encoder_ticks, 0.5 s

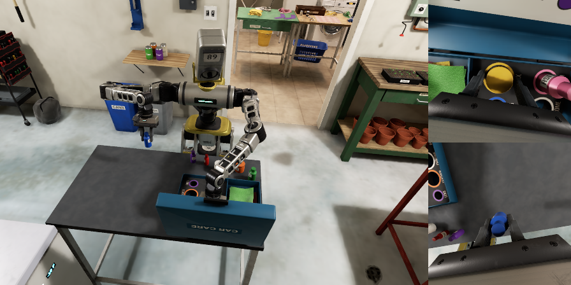R joints 99 79 -78 141 -85 95 -119, 316 -265 193, 26 0 -97, 2 -100 0, 33. L joints 93 10 -113 51 -84 59 35, 642 92 47, 31 -3 -95, -13 -99 -1, 63. Torso joints 380. Base. Camera 1285 140 1040, -76 -5 -65, -10 99 4
3178,2946,1164,3655,1079,3129,698,33,3102,2162,757,2627,1092,2717,2445,63,380,0,0,2048

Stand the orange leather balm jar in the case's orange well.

3178,2946,1164,3655,1079,3130,698,29,3152,2188,766,2686,1098,2752,2467,63,380,0,0,2048
